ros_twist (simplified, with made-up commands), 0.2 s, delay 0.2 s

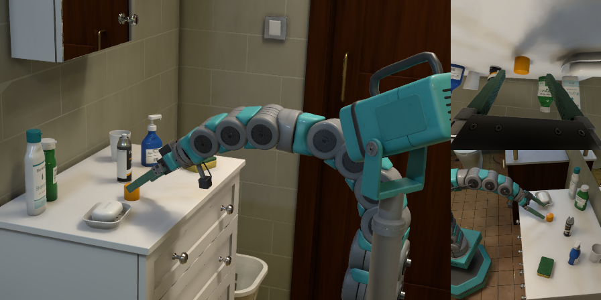R 615 90 792, 78 12 -62, -16 99 0, 80. Camera -573 1308 1402, 58 -76 -30, -78 -62 4

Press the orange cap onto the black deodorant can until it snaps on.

twist: {linear: {x: 0.097, y: 0.009, z: -0.074}, angular: {x: 0.00, y: 0.00, z: 0.00}}
gripper: {position: 0.062}
